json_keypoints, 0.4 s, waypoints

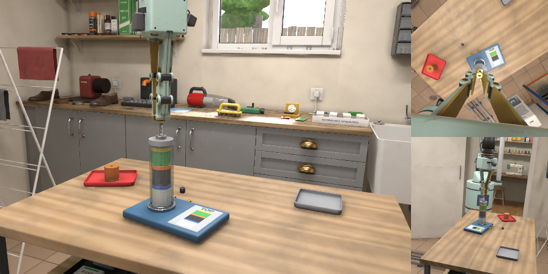R 713 -188 1116, 0 0 -100, 28 -96 0, 18. Base. Camera 689 -975 1220, 16 96 -21, 99 -16 3
{"arm": {"points": [713.1, -188.5, 1236.0, 707.7, -170.5, 1116.0, 718.2, -206.5, 1116.0]}, "base": [0.0, 0.0, 0.000]}

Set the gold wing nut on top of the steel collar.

{"arm": {"points": [713.9, -189.4, 1226.5, 711.0, -179.5, 1106.5, 716.7, -199.2, 1106.5]}, "base": [0.1, 0.1, 0.000]}
